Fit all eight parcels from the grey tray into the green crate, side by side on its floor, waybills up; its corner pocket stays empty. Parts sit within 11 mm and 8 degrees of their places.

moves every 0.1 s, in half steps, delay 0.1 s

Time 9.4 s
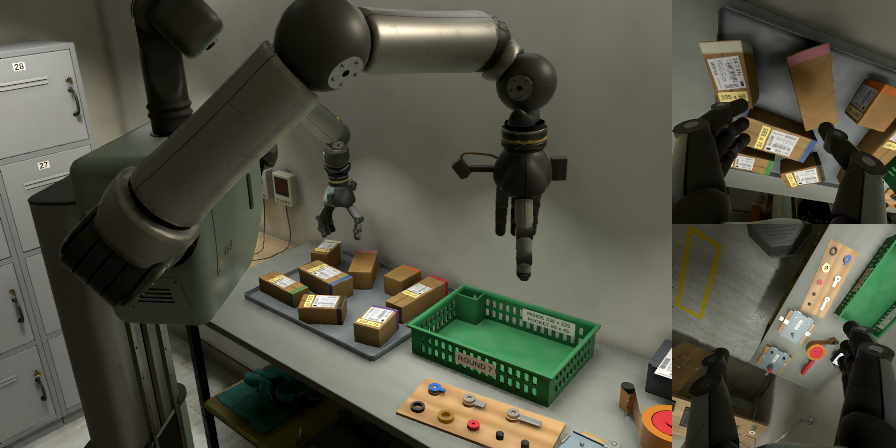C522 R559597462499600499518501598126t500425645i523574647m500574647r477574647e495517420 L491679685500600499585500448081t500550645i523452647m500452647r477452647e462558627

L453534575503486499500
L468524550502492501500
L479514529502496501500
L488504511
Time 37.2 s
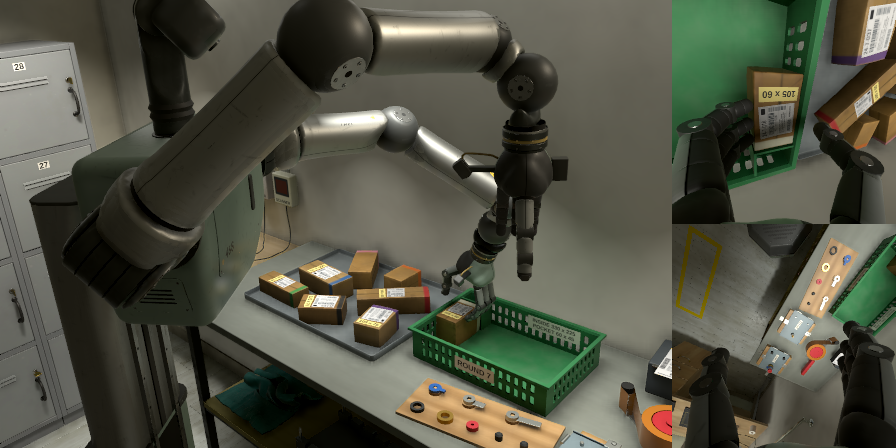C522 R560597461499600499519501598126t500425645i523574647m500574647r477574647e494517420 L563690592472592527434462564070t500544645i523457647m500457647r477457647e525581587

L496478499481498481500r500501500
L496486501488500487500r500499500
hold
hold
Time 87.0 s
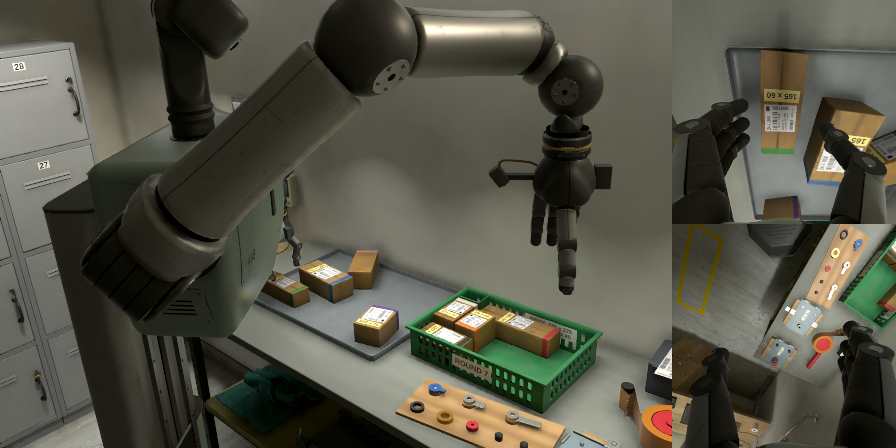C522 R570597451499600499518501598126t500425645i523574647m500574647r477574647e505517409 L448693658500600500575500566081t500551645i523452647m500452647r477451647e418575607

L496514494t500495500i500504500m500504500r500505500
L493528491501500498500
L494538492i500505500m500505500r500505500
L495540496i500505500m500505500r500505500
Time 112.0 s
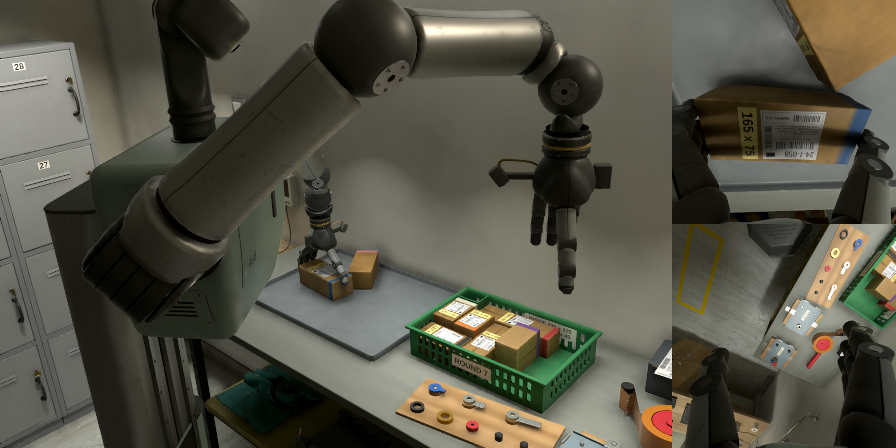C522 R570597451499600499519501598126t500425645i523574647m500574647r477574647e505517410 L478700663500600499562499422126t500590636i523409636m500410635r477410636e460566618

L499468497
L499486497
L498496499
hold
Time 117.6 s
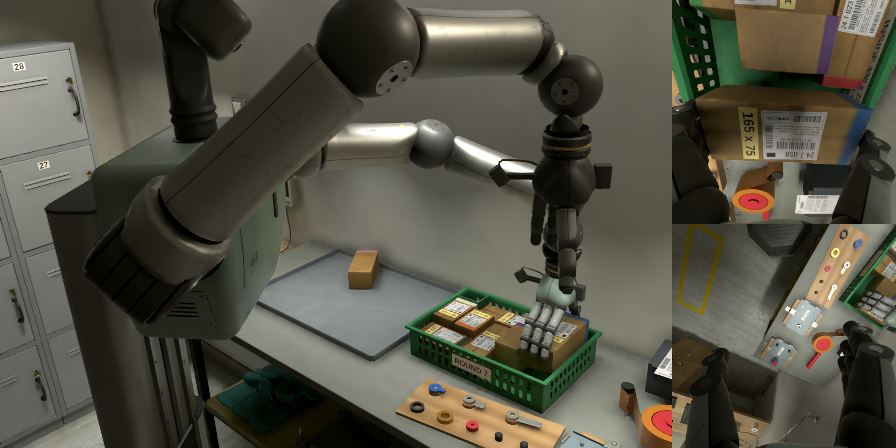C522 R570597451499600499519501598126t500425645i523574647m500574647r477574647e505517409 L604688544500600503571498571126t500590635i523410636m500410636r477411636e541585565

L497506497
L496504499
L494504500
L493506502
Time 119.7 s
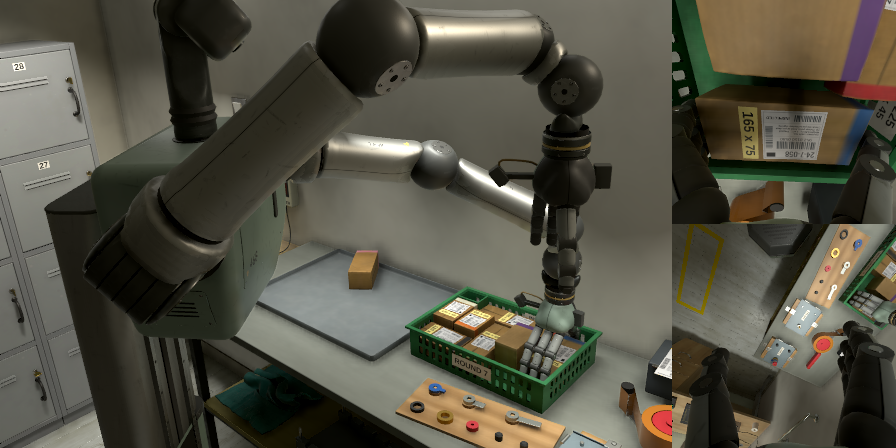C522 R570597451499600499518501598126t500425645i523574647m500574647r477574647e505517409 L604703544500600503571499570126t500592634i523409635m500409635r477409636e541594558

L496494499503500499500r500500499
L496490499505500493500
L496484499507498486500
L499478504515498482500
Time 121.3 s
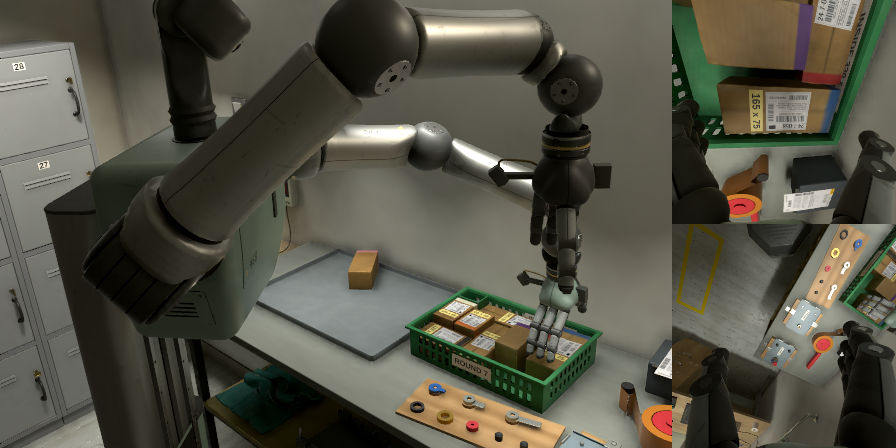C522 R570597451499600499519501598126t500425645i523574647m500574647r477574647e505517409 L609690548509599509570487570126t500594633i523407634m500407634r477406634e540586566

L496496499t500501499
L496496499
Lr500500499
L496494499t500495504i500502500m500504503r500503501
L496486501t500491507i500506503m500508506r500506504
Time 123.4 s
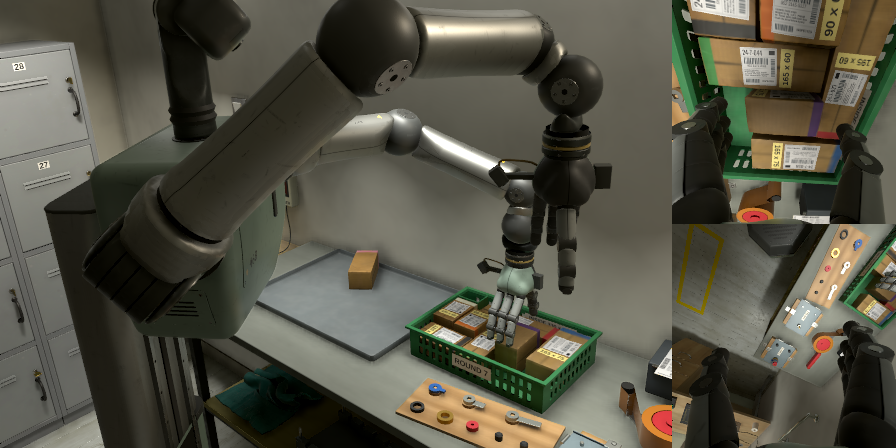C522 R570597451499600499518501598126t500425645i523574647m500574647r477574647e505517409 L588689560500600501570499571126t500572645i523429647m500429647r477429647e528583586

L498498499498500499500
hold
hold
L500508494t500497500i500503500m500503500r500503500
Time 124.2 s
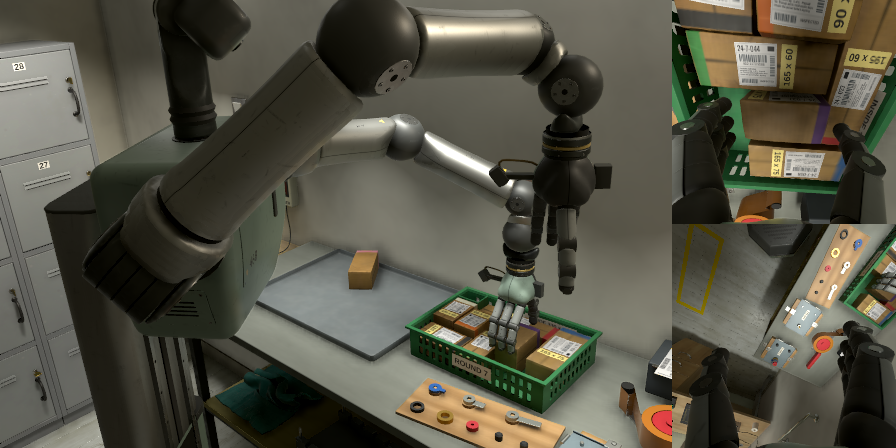C522 R570597451499600499518501598126t500425645i523574647m500574647r477574647e505517409 L588694559500600500570500571117t500568645i523434647m500434647r477434647e529585585

L496512499t500497500i500504500r500504500
Li500504500m500503500r500504500
L496498499t500497500i500504500m500503500r500503500
Lt500497500i500504500m500503500r500503500
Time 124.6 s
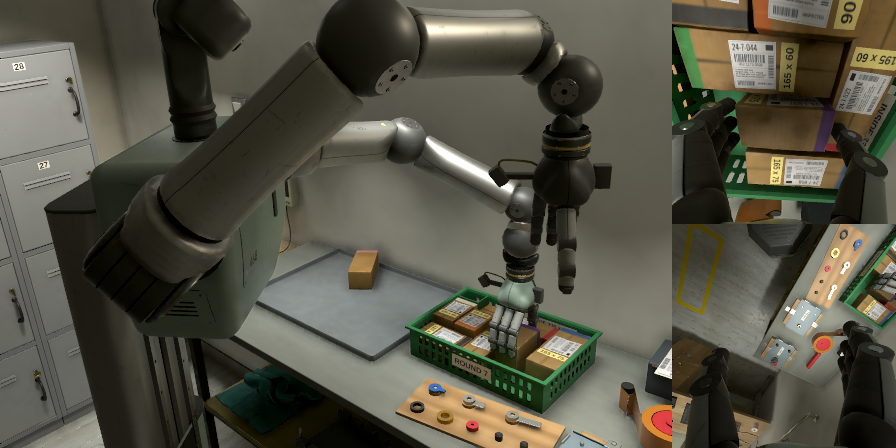C522 R570597451499600499518501598126t500425645i523574647m500574647r477574647e505517409 L588697559500600500570500571109t500565645i523439647m500438647r477439647e529587584

Lt500497500i500504500m500503500r500503500
Lt500497500i500504500m500503500r500504500
Lt500497500i500504500m500503500
Lt500501500i500499500m500503500r500504500
Li500499500m500503500r500504500
Lm500503500r500499500
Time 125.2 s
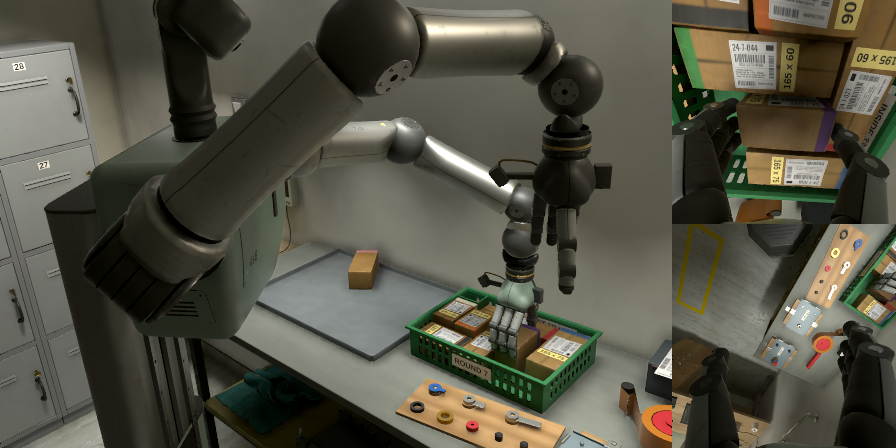C522 R570597451499600499519501598126t500425645i523574647m500574647r477574647e505517409 L588697559500600500570500571102t500562645i523442647m500443647r477443647e529587584

Lm500504500
Lt500498500m500499500r500499500
Lt500493500i500502500m500501500r500503500
Lt500488501i500505500m500503500r500505500
Lt500486501i500506500m500507500r500507500
Lt500488501i500506501m500507501
Lt500488501i500506501m500508501r500508501
Li500506501
L498494499t500488501
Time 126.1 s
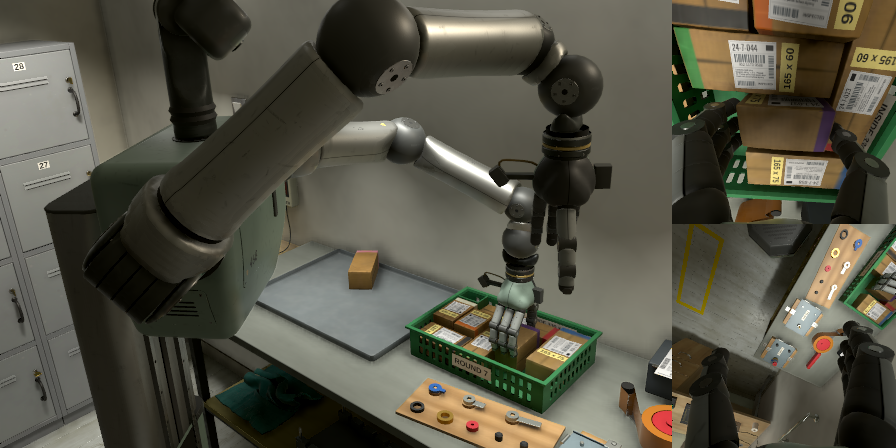C522 R570597451499600499518501598126t500425645i523574647m500574647r477574647e505517409 L588697559500600500570500571097t500559645i523444647m500444647r477445647e529587584

L498480499
L499458497
L497424497
L493396502500502500500
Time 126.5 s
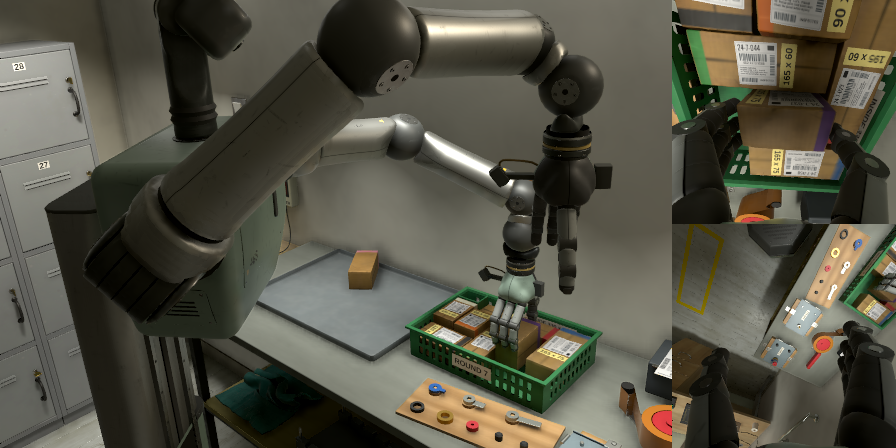C522 R570597451499600499518501598126t500425645i523574647m500574647r477574647e505517409 L588691559500600500570500571097t500559645i523444647m500445647r477445647e528585585

L474390520500508500500e477450536
L451400544502512501500e456446552
L430430567502516501500e436458562
L415458580500520500500e417478568
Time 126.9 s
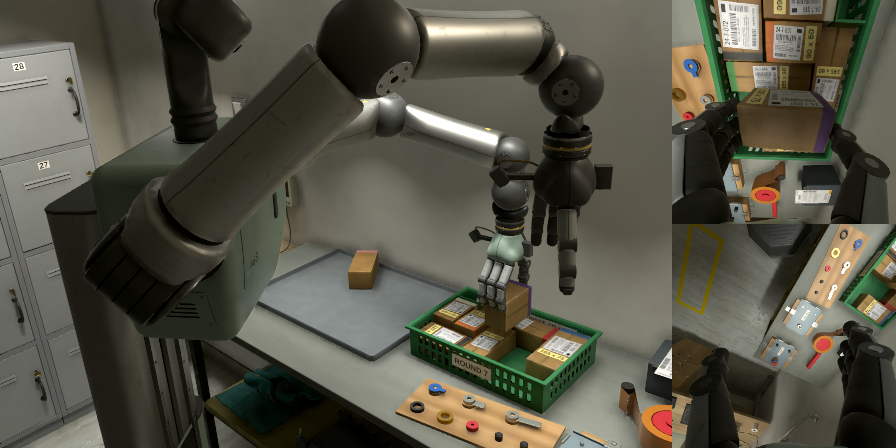C522 R570597450499600499518501598126t500425645i523574647m500574647r477574647e505517409 L582669565501600500575499566097t500559645i523444647m500445647r477445647e521575594

L407478590499524502500
L407490588499524502500
L407500588500524500500
L408506586500524500500
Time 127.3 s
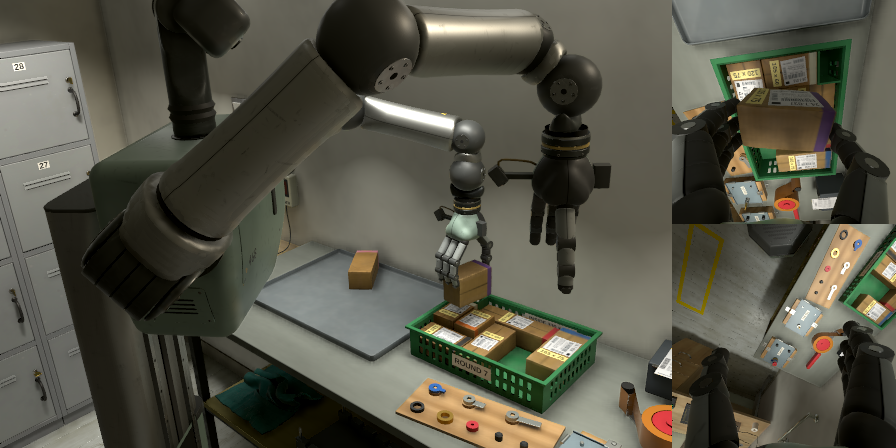C522 R570597451499600499518501598126t500425645i523574647m500574647r477574647e505516409 L562666585500600500585500552097t500559645i523444647m500445647r477445647e500572609

L406516588502522501500
L409522585502522501500e405518522
L410534587502522501500e407516516
L416548581500522500500e423514509
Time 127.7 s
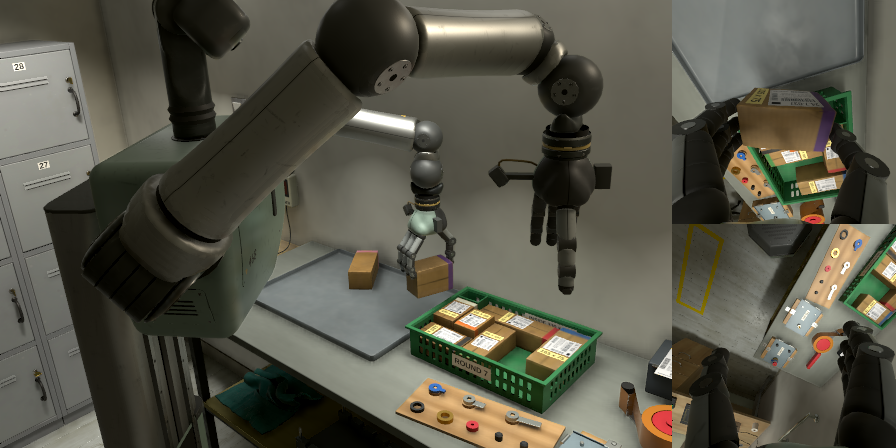C522 R570597451499600499519501598126t500425645i523574647m500574647r477574647e505517409 L542671604500600500593500537097t500559645i523444647m500445647r477445647e477576617

L433568563500516500500
L456582542501512498500
L478576520
L492562504
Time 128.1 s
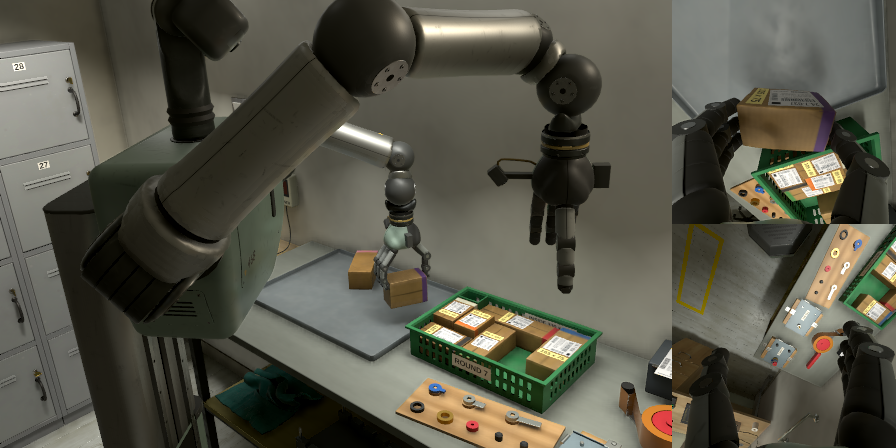C522 R570597451499600499519501598126t500425645i523574647m500574647r477574647e505517409 L530686617500600500597500526097t500559645i523444647m500445647r477445647e465578618

L499540497
L496526499
L496514499
L496510499
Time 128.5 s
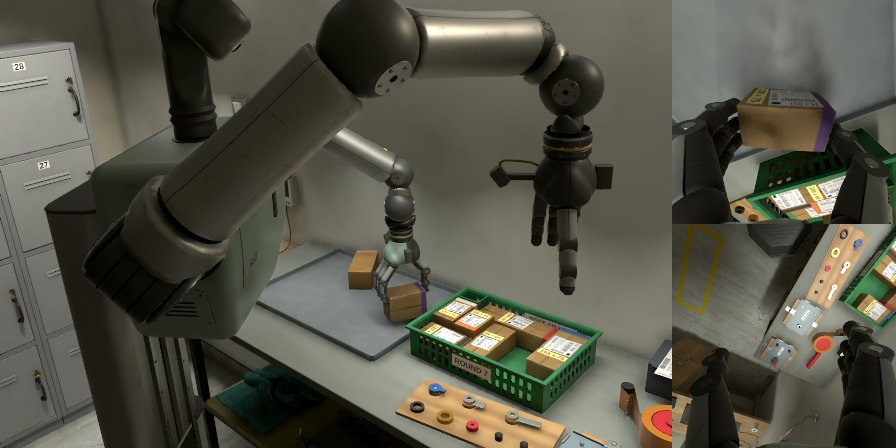C522 R570597451499600499518501598126t500425645i523574647m500574647r477574647e505517409 L530696617500600500597500526097t500559645i523444647m500445647r477445647e470578618

L499502497500500500500
hold
hold
hold
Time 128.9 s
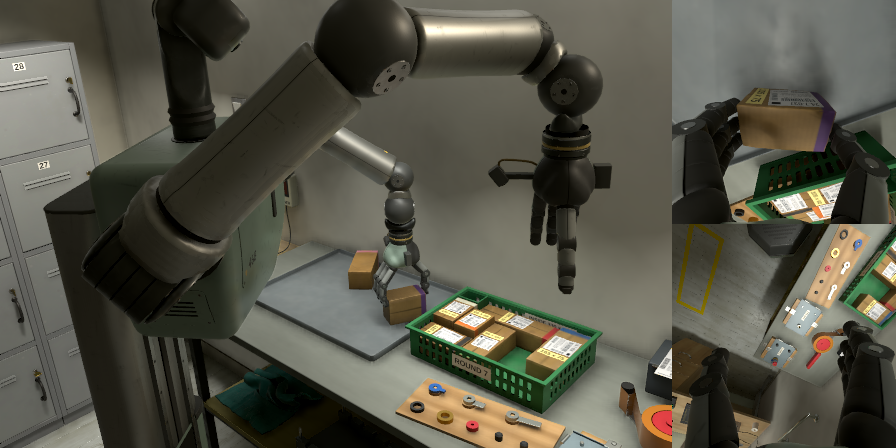C522 R570597451499600499518501598126t500425645i523574647m500574647r477574647e505517409 L530697617500600500597500526097t500559645i523444647m500445647r477445647e471578617

L496500499t500491501i500504500m500505500r500505500
Lt500497500i500501500m500502500r500502500
Lt500501500i500499500m500499500r500499500
hold
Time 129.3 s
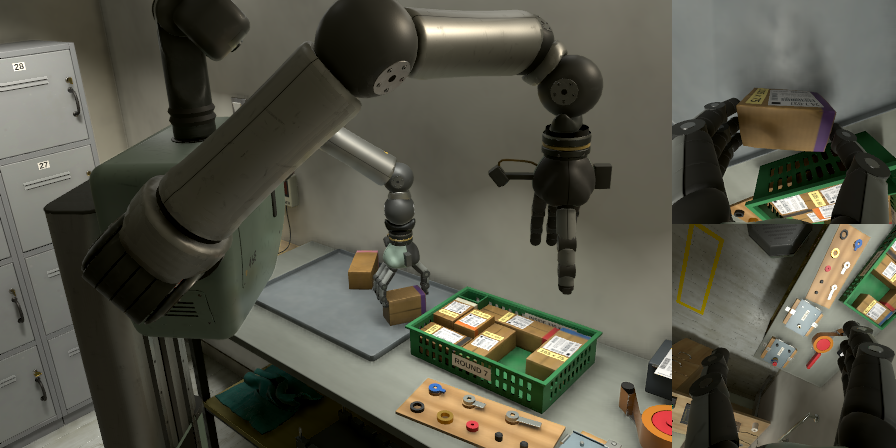C522 R570597451499600499518501598126t500425645i523574647m500574647r477574647e505517409 L530697617500600500597500526099t500561645i523444647m500444647r477444647e471578617

Li500499500m500499500r500499500
L499494497t500501500i500499500m500499500r500499500
L498482499494500498500t500502500i500497500m500497500r500497500
L497470501487500495500t500506500i500493500m500493500r500493500
L495458507469500491500t500509500i500490500m500490500r500490500e463504502
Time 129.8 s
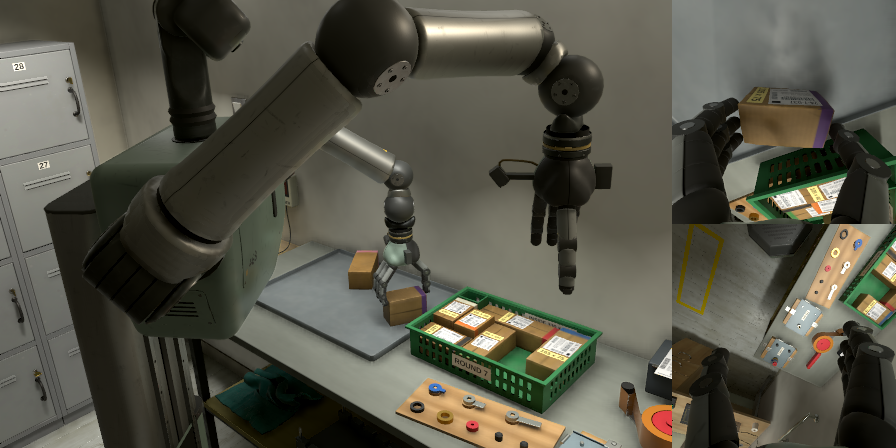C522 R570597451499600499518501598126t500425645i523574647m500574647r477574647e505517409 L530695617501600497597500526104t500563645i523441647m500441647r477441647e470578618

L495454509450500487500i500489500m500489500r500489500e468504501
L492460510440500483500t500510500m500492500r500492500e487504500
L494470511440500483500i500492499m500492499r500492499
L499480508442500484500t500505499
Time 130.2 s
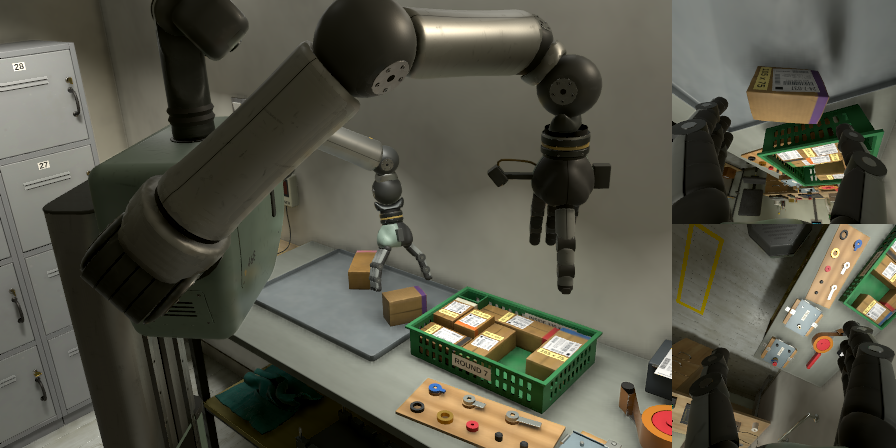C522 R569597451499600499518501598126t500425645i523574647m500574647r477574647e505517409 L529687618511592462596500527126t500574645i523429647m500429647r477429647e463578618

L500490506446500485500
L499502504462500489500
L494508500477500494500
L491504495
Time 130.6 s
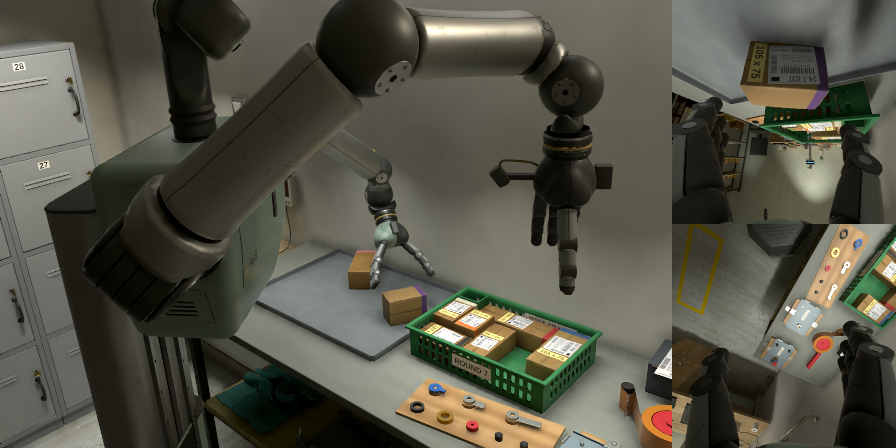C522 R570597451499600499518501598126t500425645i523574647m500574647r477574647e505517409 L530686619518573434596500527126t500576644i523424646m500425646r477425646e474579617

hold
hold
hold
L499514497
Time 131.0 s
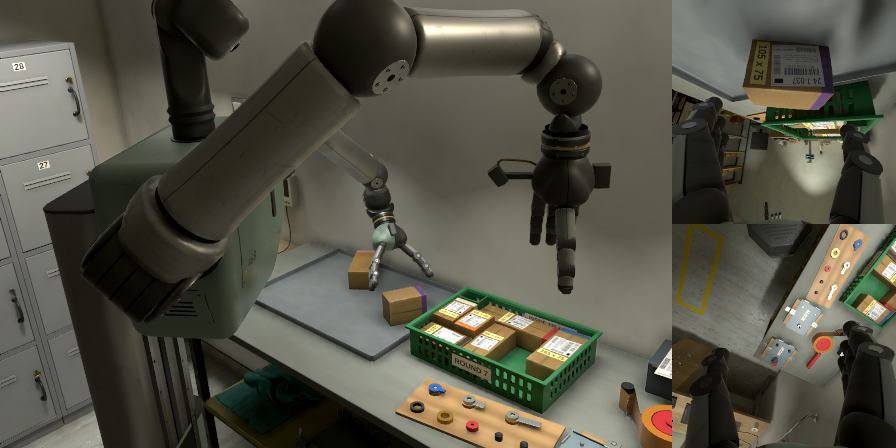C522 R569597451499600499518501598126t500425645i523574647m500574647r477574647e505517409 L529687619519571432596500527126t500577644i523424646m500425646r477425646e476580617

L499528497501498498500
L500524500
L496514501
L494506494
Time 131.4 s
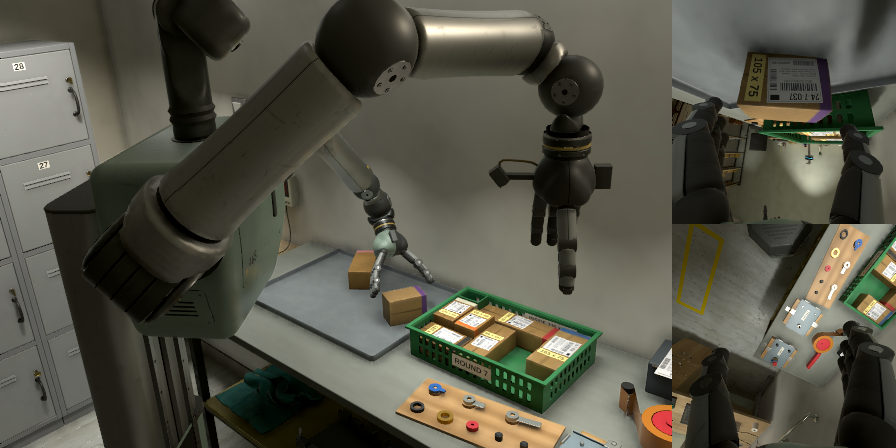C522 R570597451499600499518501598126t500425645i523574647m500574647r477574647e505517409 L530692620520571432596500528126t500577644i523424646m500425646r477425646e478581616

L498504495e520512492
L501504498e525522490
L494508494e516528491
L495508490498498499500e506526494
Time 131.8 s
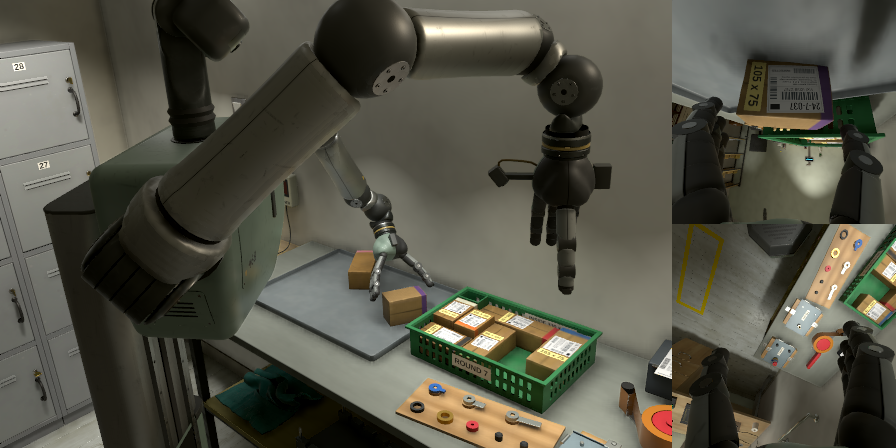C522 R570597451499600499519501598126t500425645i523574647m500574647r477574647e505517409 L530695620520571433596500528126t500577644i523424646m500425646r477425646e483584615

L494508492
L496508494
L498512495
L498526495
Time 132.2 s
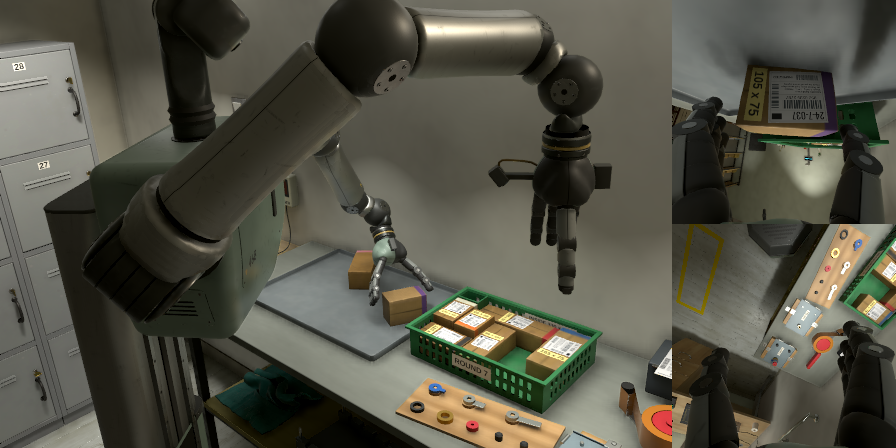C522 R570597451499600499518501598126t500425645i523574647m500574647r477574647e505517409 L529697619520571432596500528126t500577644i523424646m500425646r477425646e483588614

L497528497
L497516497
hold
L497496497
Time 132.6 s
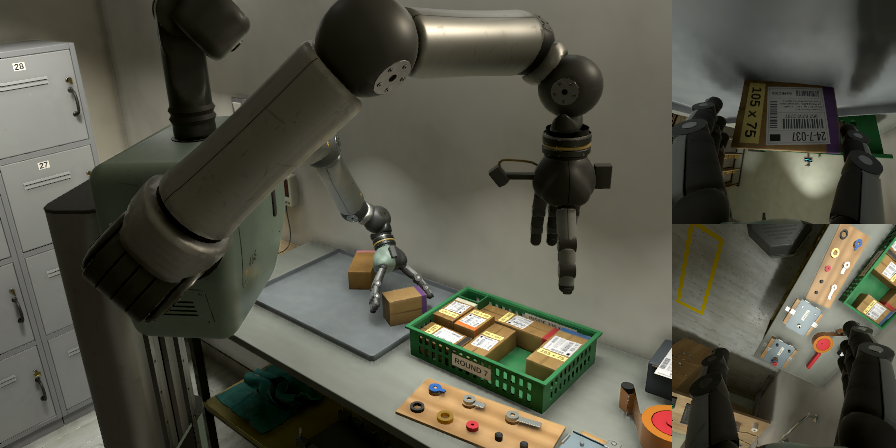C522 R570597451499600499519501598126t500425645i523574647m500574647r477574647e505517409 L529702619520571432596500528126t500577644i523424646m500425646r477425646e483595612

hold
hold
L499502497t500496501i500502501m500502501r500501501
L499508497t500493501i500505501m500505501r500505501
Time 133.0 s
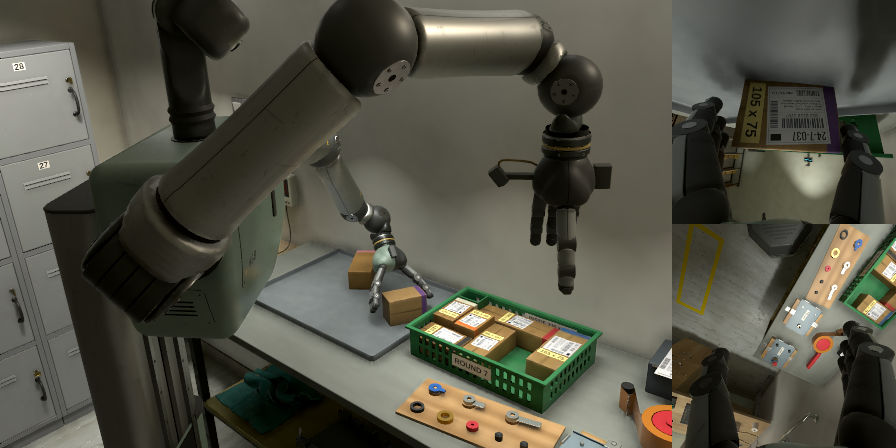C522 R570597451499600499518501598126t500425645i523574647m500574647r477574647e505517409 L529702619520571432596500529126t500577644i523424646m500425646r477425646e483595613

L497506497t500493501i500505501m500505501
Lt500495500i500505500m500505500r500505500
L497498497t500496500i500504500m500504500r500504500
Lt500497500i500504500m500504500r500504500
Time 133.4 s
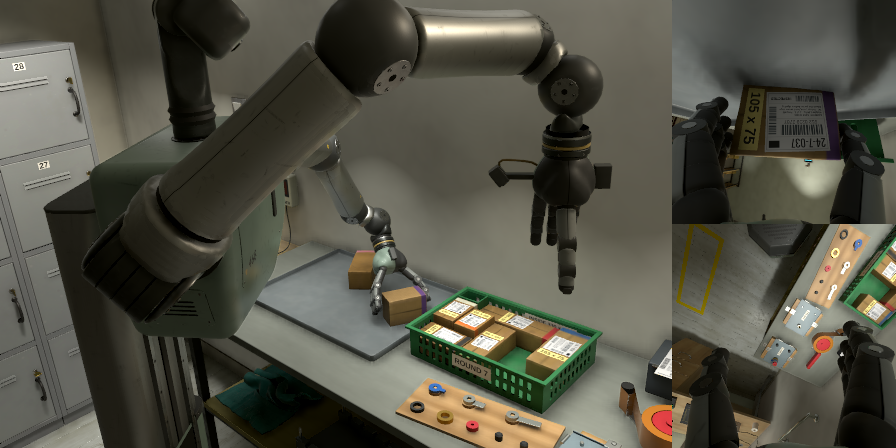C522 R570597451499600499518501598126t500425645i523574647m500574647r477574647e505517409 L529704619520571432596500528121t500569645i523431647m500431647r477431647e483597612

Li500505500m500504500r500504500
Lt500497500i500504500m500504500r500504500
Li500504500m500504500r500504500
Lt500497500i500504500m500504500r500504500
Lt500497500i500504500m500504500r500504500
Lt500497500i500504500m500504500r500504500
Lt500497500i500504500m500504500r500504500
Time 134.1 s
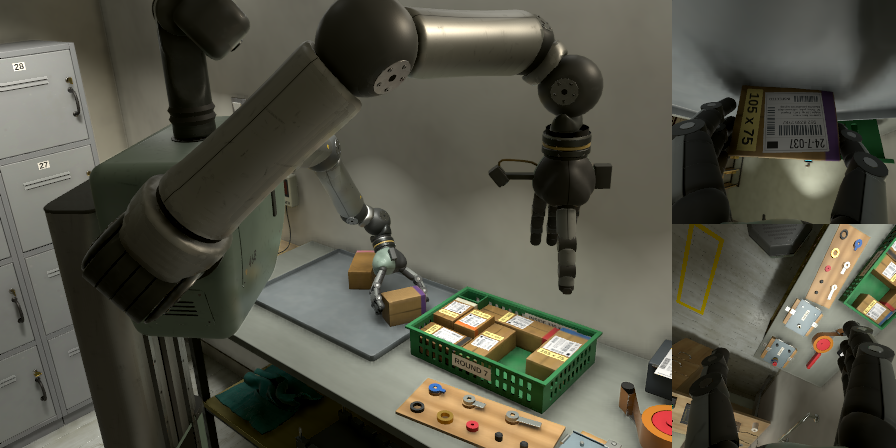C522 R570597451499600499519501598126t500425645i523574647m500574647r477574647e505517409 L529704619520571432596500528106t500564645i523440647m500440647r477440647e483597612

Lt500497500i500504500m500504500r500504500
Lt500497500i500504500m500504500r500504500
L499496497t500501500i500499500m500504500r500504500
Lm500499500r500504500
Lt500495501i500502500m500501500r500501500
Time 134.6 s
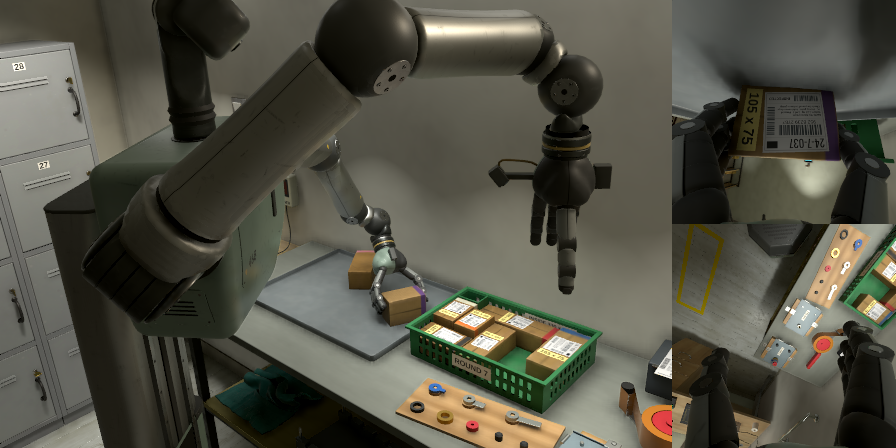C522 R570597451499600499518501598126t500425645i523574647m500574647r477574647e505517409 L529704619520571432596500529101t500563645i523442647m500444647r477444647e483597612

Lt500488501i500506500m500503500r500502500
Lt500483502i500508501m500507501r500505501
Lr500507501
L502492494502502501500t500486501i500510501m500509501r500509501
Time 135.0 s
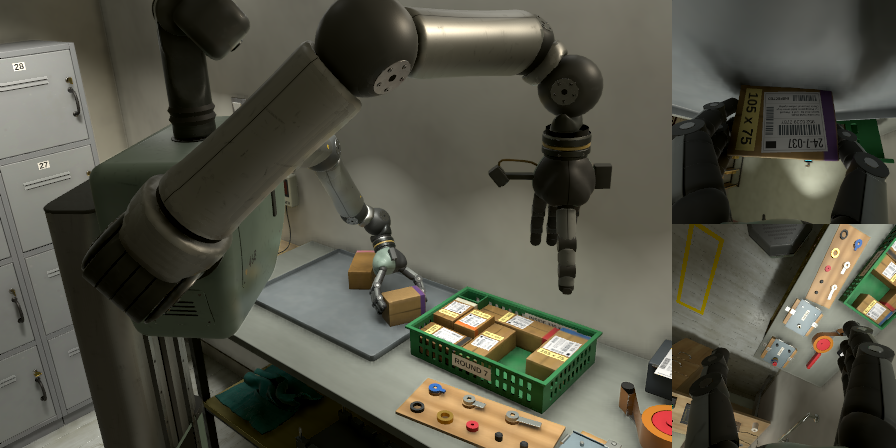C522 R570597451499600499518501598126t500425645i523574647m500574647r477574647e505517409 L529704619520571432596500528098t500559646i523443647m500443647r477444647e483597612

L504490495506502500500
L499488497506502500500
L498488499506502502500e509468503
L501486498508502503500
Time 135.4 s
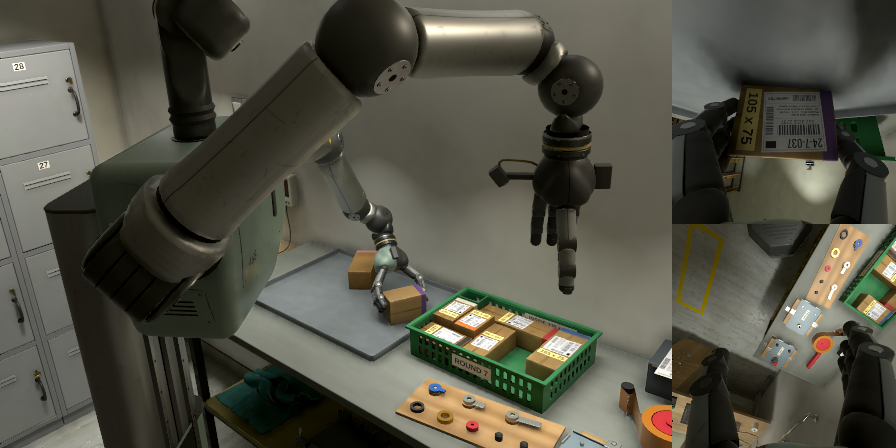C522 R570597451499600499519501598126t500425645i523574647m500574647r477574647e505517409 L529703619519573434596500527097t500558645i523444647m500444647r477444647e485593613

L499486497508502501500
L497488501508502501500
L502492505513500500500
L500490500514504503500
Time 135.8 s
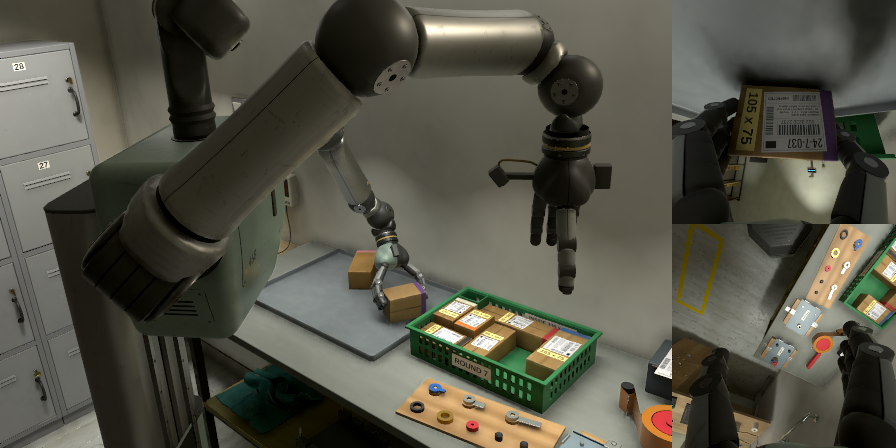C522 R570597451499600499519501598126t500425645i523574647m500574647r477574647e505517409 L530702620517577439597499526097t500558645i523444647m500444647r477444647e486585614

L495486490511506504500
L495486490511506504500
L496488492513506505500
L498490495514506503500
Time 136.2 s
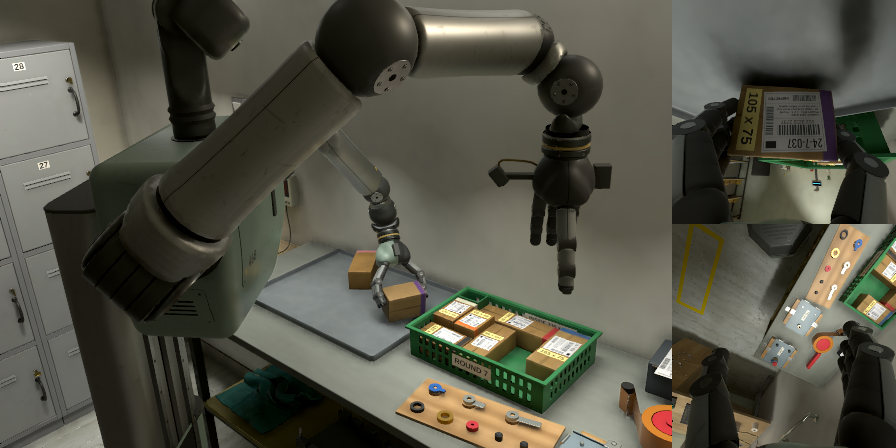C522 R570597451499600499518501598126t500425645i523574647m500574647r477574647e505517409 L529700619513583446597499523097t500558645i523444647m500444647r477444647e480580616

L499490497514504503500
L497490497521508505500
Re501502509 L498486493538512507500e479488505
L496486492549516506500
